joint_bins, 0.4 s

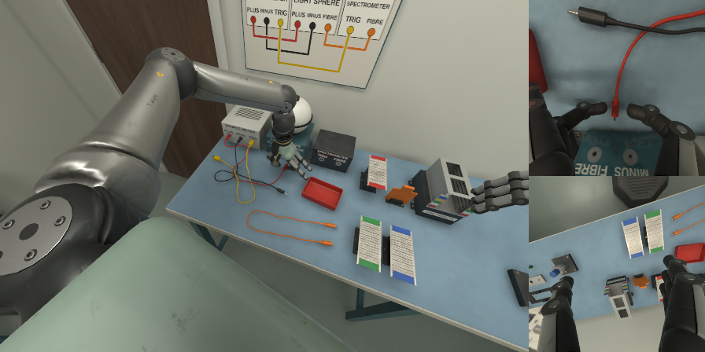R joints -36 141 51 107 -79 38 57, 496 -260 1170, 0 0 -100, 0 100 0, 126, tips 0 -75 145, 23 74 147, 0 74 147, -23 74 147. L joints 97 39 -118 85 -62 6 54, 601 263 873, 7 -5 -100, -12 99 -6, 25, tips 0 22 128, 23 -103 129, 0 -20 131, -23 -103 129. Torso joints 754. Base. Head 33 51. Camera 119 41 1474, 52 34 -78, 55 -84 0

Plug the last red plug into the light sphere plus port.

128 128 128 128 128 128 128 255 128 128 128 128 128 128 128 128 128 128 128 128 124 127 128 126 130 126 129 50 128 128 128 128 128 128 128 128 128 128 128 128 128 128 128 128 128 128
